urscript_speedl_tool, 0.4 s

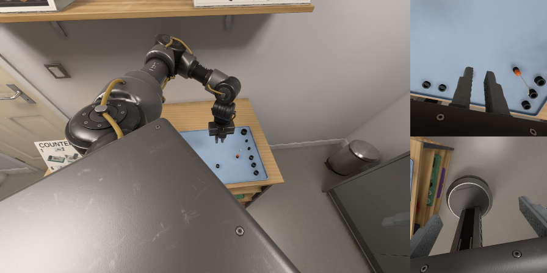R 409 341 -12, 0 100 0, 62 0 -78, 110. L 71 605 418, 0 100 0, 99 0 11, 18. Base. Head 52 54. Camera 753, 0 81 59, 100 0 0

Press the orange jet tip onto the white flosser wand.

speedl(in_tool([0.000, 0.000, 0.000, 0.00, 0.00, 0.00]), a=5) # right
rq_move(0) # right
speedl(in_tool([-0.057, 0.202, 0.013, 0.00, 0.00, 0.00]), a=5) # left
rq_move(214) # left
set_base([0.000, 0.000, 0.000])
set_head([0.00, 0.00])
